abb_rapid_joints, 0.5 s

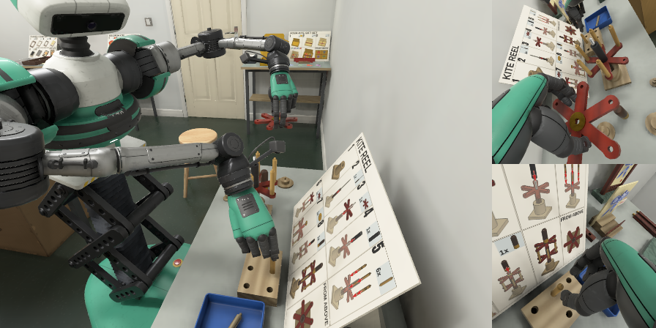R joints 102 33 -106 93 -127 82 -55, 613 -144 115, 18 15 -97, 60 -80 -1, 14, tips 15 26 124, 15 68 125, 7 43 74, -10 40 66, -22 39 60. L joints 120 69 -106 100 120 -62 -38, 512 245 233, -1 0 -100, -46 89 0, 55, tips 15 -11 125, 23 -81 126, 7 -82 126, -10 -43 56, -22 -41 51. Torso joints 219. Base. Camera 722 -513 549, -33 79 -52, 93 37 -3
T_ROB_R: MoveAbsJ [101.9,33.1,-105.7,92.8,-127.0,81.8,-55.5], vmax, fine, tool0;
T_ROB_R: g_MoveTo 14.4;
T_ROB_R: Set_thumb [15.2,26.0,124.1];
T_ROB_R: Set_index [15.2,67.5,125.4];
T_ROB_R: Set_middle [6.5,43.3,73.8];
T_ROB_R: Set_ring [-9.8,39.9,65.8];
T_ROB_R: Set_little [-21.7,39.0,59.8];
T_ROB_L: MoveAbsJ [119.6,68.8,-106.4,99.7,119.9,-61.7,-37.8], vmax, fine, tool0;
T_ROB_L: g_MoveTo 55.2;
T_ROB_L: Set_thumb [15.0,-11.4,124.5];
T_ROB_L: Set_index [22.9,-81.2,125.6];
T_ROB_L: Set_middle [6.9,-81.9,125.6];
T_ROB_L: Set_ring [-9.9,-43.2,55.7];
T_ROB_L: Set_little [-21.7,-41.5,51.1];
Set_torso [219.2];
Set_base [0.0,0.0,0.0];

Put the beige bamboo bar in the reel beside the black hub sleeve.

T_ROB_R: MoveAbsJ [100.3,33.6,-105.7,92.5,-127.5,79.3,-54.9], vmax, fine, tool0;
T_ROB_R: g_MoveTo 11.4;
T_ROB_R: Set_thumb [15.2,28.0,124.1];
T_ROB_R: Set_index [15.2,64.5,124.9];
T_ROB_R: Set_middle [6.2,43.5,73.6];
T_ROB_R: Set_ring [-9.9,40.5,65.0];
T_ROB_R: Set_little [-21.4,39.0,59.4];
T_ROB_L: MoveAbsJ [119.6,68.7,-106.4,99.6,119.9,-61.7,-37.8], vmax, fine, tool0;
T_ROB_L: g_MoveTo 40.0;
T_ROB_L: Set_thumb [15.9,-27.3,122.6];
T_ROB_L: Set_index [24.3,-73.3,125.2];
T_ROB_L: Set_middle [5.5,-72.9,123.5];
T_ROB_L: Set_ring [-10.0,-43.5,55.4];
T_ROB_L: Set_little [-21.0,-40.6,51.8];
Set_base [0.0,0.1,0.0];
